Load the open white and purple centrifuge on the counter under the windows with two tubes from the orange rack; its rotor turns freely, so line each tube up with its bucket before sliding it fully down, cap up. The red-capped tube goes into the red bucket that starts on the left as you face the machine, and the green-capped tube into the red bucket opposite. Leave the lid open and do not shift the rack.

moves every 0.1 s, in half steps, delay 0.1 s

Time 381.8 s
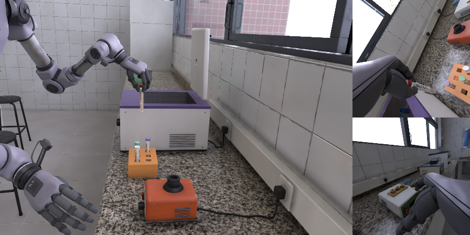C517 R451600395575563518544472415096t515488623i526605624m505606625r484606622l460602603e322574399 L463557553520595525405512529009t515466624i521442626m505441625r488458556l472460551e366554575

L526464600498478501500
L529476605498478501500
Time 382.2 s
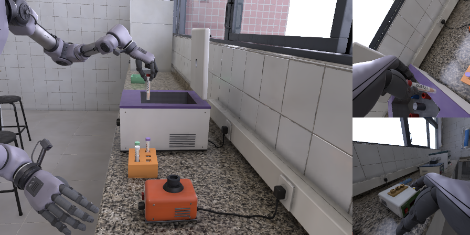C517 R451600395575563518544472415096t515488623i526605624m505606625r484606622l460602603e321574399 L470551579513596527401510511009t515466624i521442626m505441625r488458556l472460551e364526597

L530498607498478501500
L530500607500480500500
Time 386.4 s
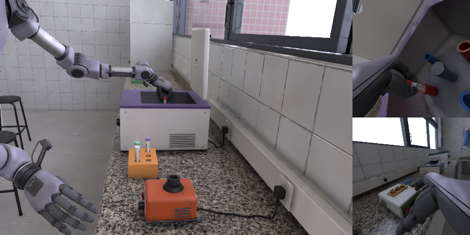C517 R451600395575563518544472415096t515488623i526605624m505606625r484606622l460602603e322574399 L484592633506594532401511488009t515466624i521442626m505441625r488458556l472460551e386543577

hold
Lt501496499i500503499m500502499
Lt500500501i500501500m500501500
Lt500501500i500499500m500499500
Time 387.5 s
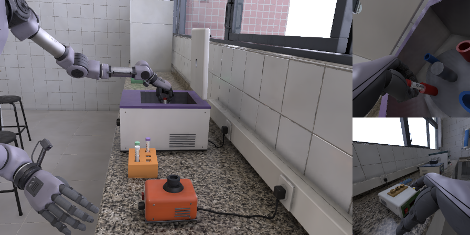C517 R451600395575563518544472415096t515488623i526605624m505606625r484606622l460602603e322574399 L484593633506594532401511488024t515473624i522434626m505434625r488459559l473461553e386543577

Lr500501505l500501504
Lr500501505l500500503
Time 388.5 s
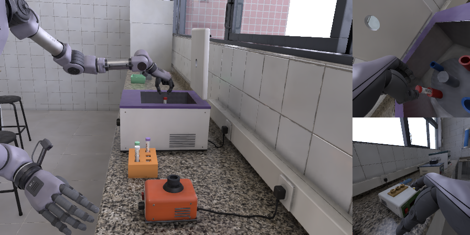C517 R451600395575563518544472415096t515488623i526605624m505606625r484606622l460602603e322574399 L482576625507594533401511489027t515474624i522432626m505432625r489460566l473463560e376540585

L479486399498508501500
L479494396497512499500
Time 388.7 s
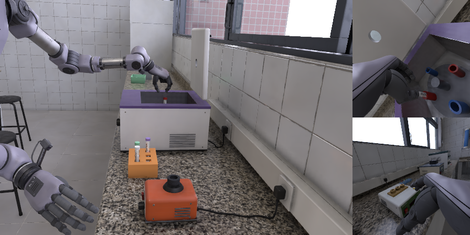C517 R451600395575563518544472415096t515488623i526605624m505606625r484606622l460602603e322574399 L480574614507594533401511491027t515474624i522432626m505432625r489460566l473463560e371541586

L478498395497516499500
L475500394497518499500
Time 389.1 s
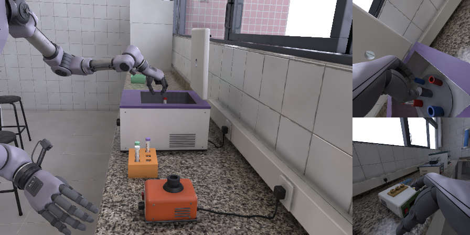C517 R451600395575563518544472415096t515488623i526605624m505606625r484606622l460602603e322574399 L475573589513594531401512504027t515474624i522432626m505432625r489460566l473463560e365545584

L476502396499522498500
L478500395497522499500
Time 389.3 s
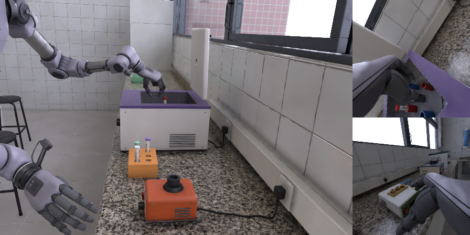C517 R451600395575563518544472415096t515488623i526605624m505606625r484606622l460602603e322574399 L472573578516594530402513512027t515474624i522432626m505432625r489460566l473463560e363549581

L476502396498520501500
L477502397500520500500
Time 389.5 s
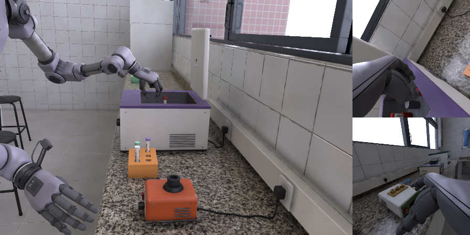C517 R451600395575563518544472415096t515488623i526605624m505606625r484606622l460602603e322574399 L470573570518594528402513518027t515474624i522432626m505432625r489460566l473463560e362555574

L476504396499520498500
L479510399499520498500
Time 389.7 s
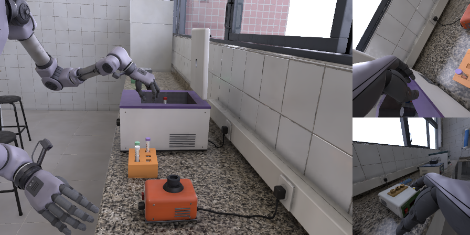C517 R451600395575563518544472415096t515488623i526605624m505606625r484606622l460602603e322574399 L468573558520594527404513525027t515474624i522432626m505432625r489460566l473463560e361562565

L479520399498518501500
L480532401498514501500
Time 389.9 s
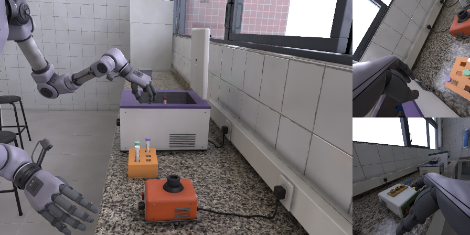C517 R451600395575563518544472415096t515488623i526605624m505606625r484606622l460602603e322574399 L466575548522594525406514532027t515474624i522432626m505432625r489460566l473463560e361569552

L481548410499510498500
L484566425500508500500
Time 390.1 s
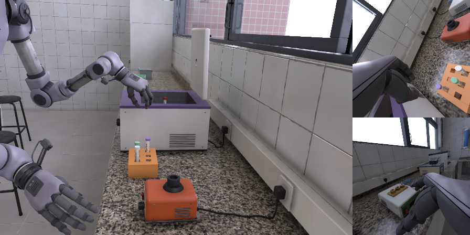C517 R451600394575563518544472415096t515488623i526605624m505606625r484606622l460602603e322574399 L464578537524594524408514536027t515474624i522432626m505432625r489460566l473463560e358574537

L486578442
L492578462
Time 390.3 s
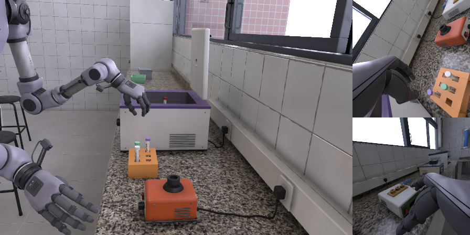C517 R451600395575563518544472415096t515488623i526605624m505606625r484606622l460602603e322574399 L462586530524594523409514538027t515474624i522432626m505432625r489460566l473463560e354575526

L496570479
L497560492
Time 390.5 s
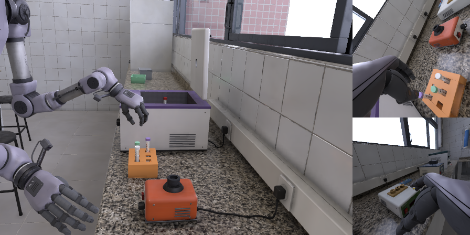C517 R451600394575563518544472415096t515488623i526605624m505606625r484606622l460602603e322574399 L461594526524594523409514539027t515474624i522432626m505432625r489460566l473463560e351576522

L499542498
L500528500
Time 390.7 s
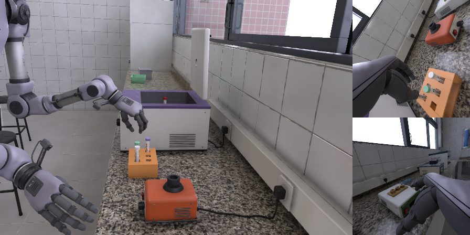C517 R451600395575563518544472415096t515488623i526605624m505606625r484606622l460602603e322574399 L461601526524594523409514539027t515474624i522432626m505432625r489460566l473463560e350576521

L500516500
hold
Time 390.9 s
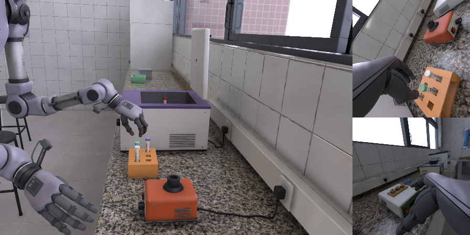C517 R451600395575563518544472415096t515488623i526605624m505606625r484606622l460602603e322574399 L461603525524594523409514538027t515474624i522432626m505432625r489460566l473463560e349576521

hold
hold
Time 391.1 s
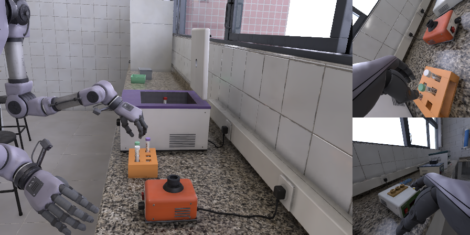C517 R451600395575563518544472415096t515488623i526605624m505606625r484606622l460602603e322574399 L461603526524594523409514538027t515474625i522432626m505432625r489460566l473463560e349576521

hold
L500514500
L502528499499502498500
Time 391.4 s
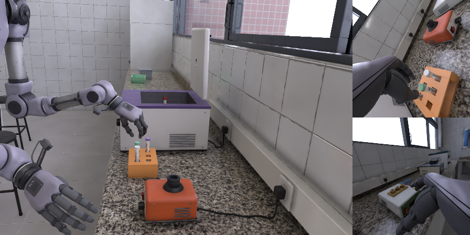C517 R451600395575563518544472415096t515488623i526605624m505606625r484606622l460602603e322574399 L461603526524594523409514538027t515474624i522432626m505432625r489460566l473463560e349576521

L500530500
L500526500
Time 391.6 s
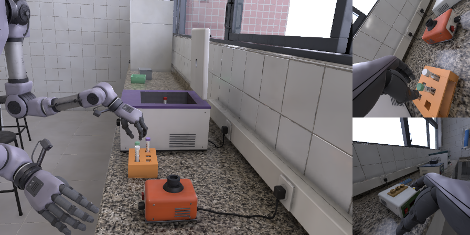C517 R451600395575563518544472415096t515488623i526605624m505606625r484606622l460602603e322574399 L461607525525594523409514539027t515474625i522432626m505432625r489460566l473463560e348576522

L500528500
L500534500
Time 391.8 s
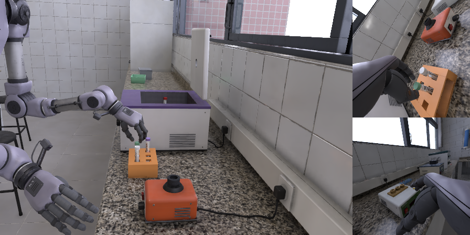C517 R451600395575563518544472415096t515488623i526605624m505606625r484606622l460602603e322574399 L461610525525594523409515539027t515474625i522432626m505432625r489460566l473463560e348576522

L500532500
L500524500
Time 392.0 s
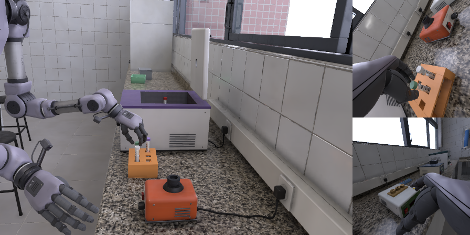C517 R451600395575563518544472415096t515488623i526605624m505606625r484606622l460602603e322574399 L461614526525594523409515539027t515474624i522432626m505432625r489460566l473463560e348576522

L500514500
hold
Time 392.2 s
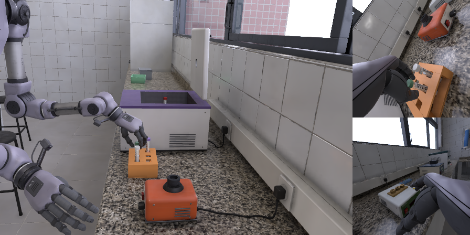C517 R451600395575563518544472415096t515488623i526605624m505606625r484606622l460602603e322574399 L461615525525594523409515539027t515474625i522432626m505432625r489460566l473463560e348576522

L500500500
hold
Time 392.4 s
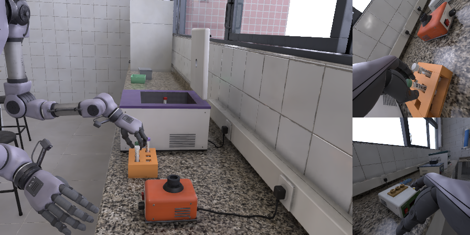C517 R451600395575563518544472415096t515488623i526605624m505606625r484606622l460602603e322574399 L461616525525594523409515539027t515474624i522433626m505432625r489460566l473463560e348576522

Lt500498500i500503500m500502500
Lt500494500i499506500m500505500
Li499506500m500505500
Lt500495500i499507500m500505500
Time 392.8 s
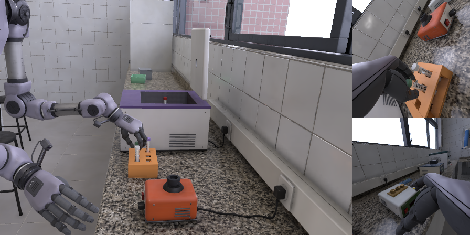C517 R451600395575563518544472415096t515488623i526605624m505606625r484606622l460602603e322574399 L461615525525594523409515539020t515471625i522437626m505436625r489460566l473463560e348576522

Lt500495500i499507500m500505500
Lt500495500i499507500m500505500
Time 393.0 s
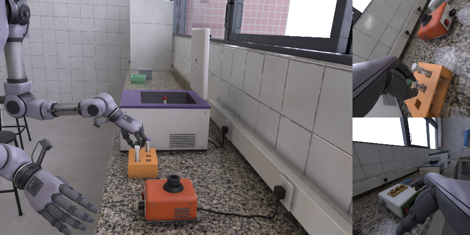C517 R451600395575563518544472415096t515488623i526605624m505606625r484606622l460602603e322574399 L461615525525594523409515539014t515468625i522440626m505438625r489460566l473463560e348576522

Lt501500500i500502499m500505500
Lt501497499i500504498m500501499
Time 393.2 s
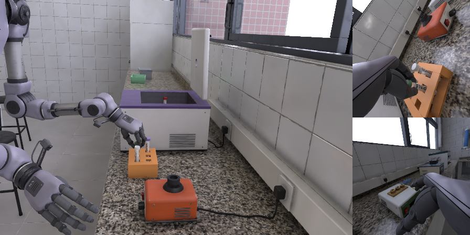C517 R451600395575563518544472415096t515488623i526605624m505606625r484606622l460602603e322574399 L461615525525594523409515539011t514468625i521442627m505441626r489460566l473463560e348576522

Lt501491497i500506498m500502498r500500499l500500499
Lt501487496i499507498m500502498r500500497l500500497
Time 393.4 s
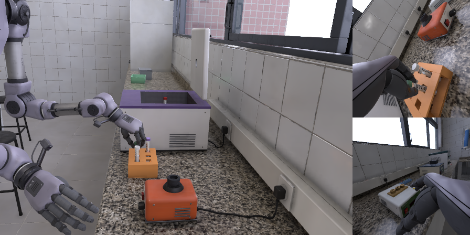C517 R451600395575563518544472415096t515488623i526605624m505606625r484606622l460602603e322574399 L461615525525594523409515539011t515468625i521443626m505442625r489460566l473463560e348576522

Lt501489497m500503499
Lr500500497l500500497
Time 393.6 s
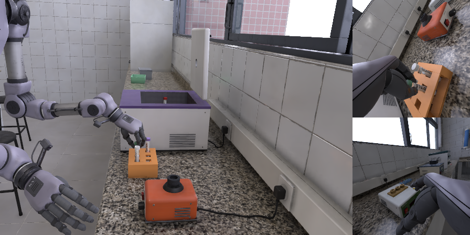C517 R451600395575563518544472415096t515488623i526605624m505606625r484606622l460602603e322574399 L461616525525594523409515539009t515467624i521443626m505441625r489460564l473463558e348576522

Lm500504499r500500497
Lr500500497l500500498
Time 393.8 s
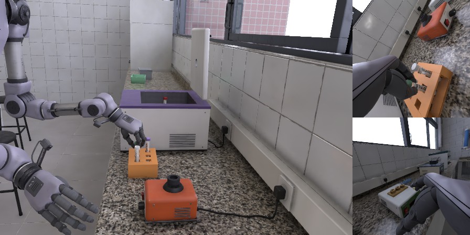C517 R451600395575563518544472415096t515488623i526605624m505606625r484606622l460602603e322574399 L461615525525594523409515539009t515467624i521443626m505442625r489460561l473463556e348576522

hold
L500498500r500499497l500499498
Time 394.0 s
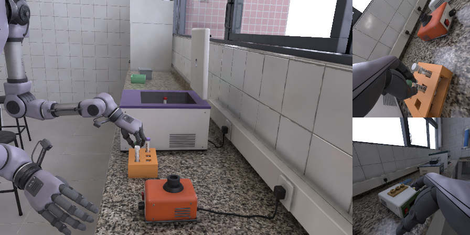C517 R451600395575563518544472415096t515488623i526605624m505606625r484606622l460602603e322574399 L461615525525594523409515539009t515467624i521443626m505442625r489460560l473462555e348576522

L500484500
L500466500r500499498l500499498
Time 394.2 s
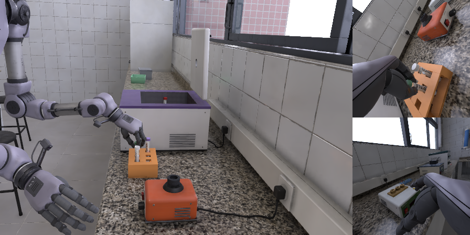C517 R451600395575563518544472415096t515488623i526605624m505606625r484606622l460602603e322574399 L461614525525594523409515539009t515467624i521443626m505442625r488459558l473462554e348576522

L500444500
L500428500r500499498l500499498
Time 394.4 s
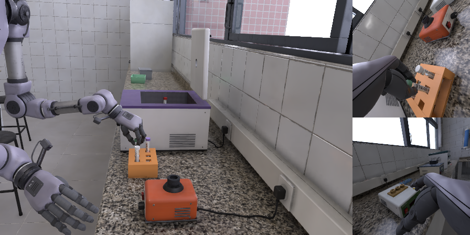C517 R451600395575563518544472415096t515488623i526605624m505606625r484606622l460602603e322574399 L461609525525594523409515539009t515467624i521443626m505442625r488459557l473461553e348576522

L503410501
L503396501
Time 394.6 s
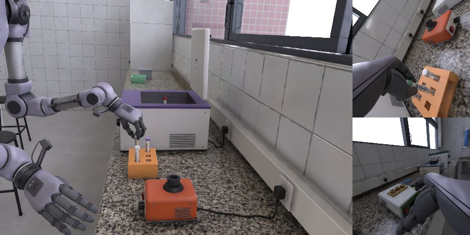C517 R451600395575563518544472415096t515488623i526605624m505606625r484606622l460602603e322574399 L461599525525594523409515539009t515467624i521443626m505442625r488458556l472461551e350576522

L501394502
L501392504499500503500
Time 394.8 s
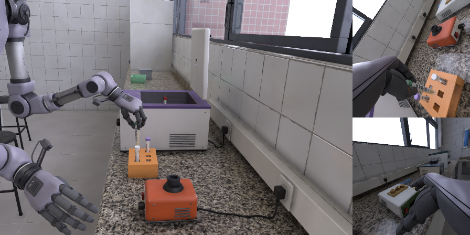C517 R451600395575563518544472415096t515488623i526605624m505606625r484606622l460602603e322574399 L461585526525594523409515539009t515467624i521443626m505442625r488458556l472461551e354576522

L506396513
L510396522499498503500
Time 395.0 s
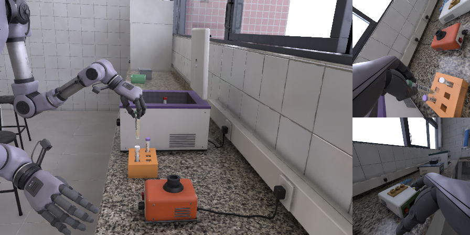C517 R451600394575563518544472415096t515488623i526605624m505606625r484606622l460602603e322574399 L462574527524594522409514539009t515467624i521443626m505442625r488458556l472461551e360575524

L516402535499498503500
L520408549499500503500
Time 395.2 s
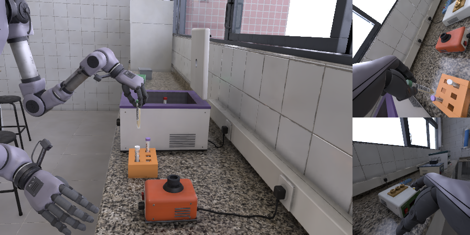C517 R451600394575563518544472415096t515488623i526605624m505606625r484606622l460602603e321574399 L463566530523595522409514538009t515467624i521443626m505442625r488458556l472461551e368573530

L527422566501500504500
L530438578
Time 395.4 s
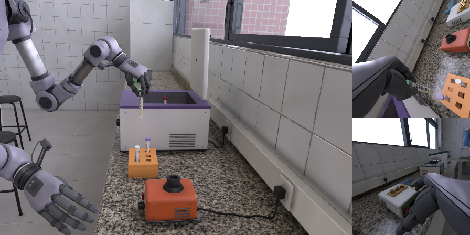C517 R451600394575563518544472415096t515488623i526605624m505606625r484606622l460602603e322574399 L466557537522595523409512539009t515467624i521443626m505442625r488458556l472461551e375568544

L534458588498500504500
L536474594
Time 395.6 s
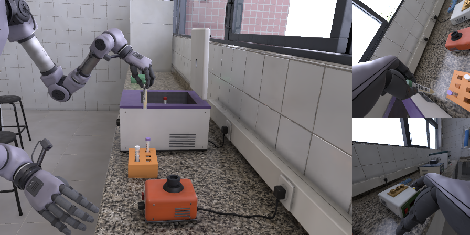C517 R451600394575563518544472415096t515488623i526605624m505606625r484606622l460602603e322574399 L469553546521595522408511539009t515467624i521443626m505442625r488458556l472461551e377560562

L539486599499500503500
L540494600499500503500
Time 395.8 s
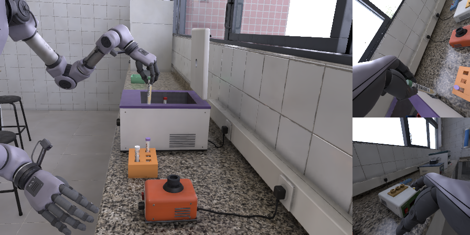C517 R451600395575563519544472415096t515488623i526605624m505606625r484606622l460602603e321574399 L473551556519596522408509539009t515467624i521443626m505442625r488458556l472461551e376549576

L539500599498500501500
L540502600
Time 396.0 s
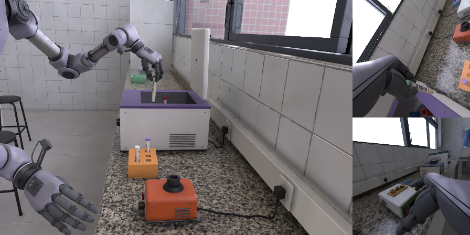C517 R451600395575563518544472415096t515488623i526605624m505606625r484606622l460602603e322574399 L477551567518596522408509538009t515467624i521443626m505442625r488458556l472461551e375541585

L539510599500500500500
L541520598
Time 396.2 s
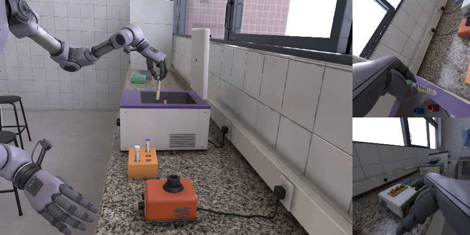C517 R451600395575563518544472415096t515488623i526605624m505606625r484606622l460602603e322574399 L481551577518596521408508538009t515467624i521443626m505442625r488458556l472461551e376536588

L538536593500500500500
L533552582
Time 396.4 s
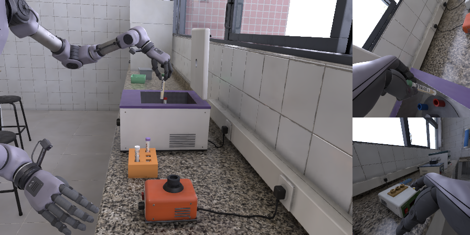C517 R451600395575563518544472415096t515488623i526605624m505606625r484606622l460602603e322574399 L486554588517596521408508538009t515467624i521443626m505442625r488458556l472461551e378534588

L523566557
L514574536
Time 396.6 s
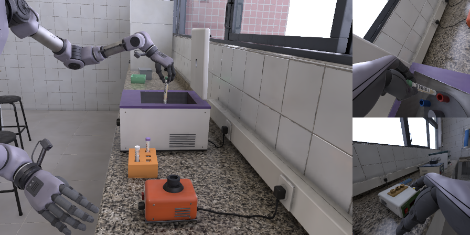C517 R451600395575563518544472415096t515488623i526605624m505606625r484606622l460602603e322574399 L488561594517596521408508538009t515467624i521443626m505442625r488458556l472461551e380536586

L507568517
L502556506
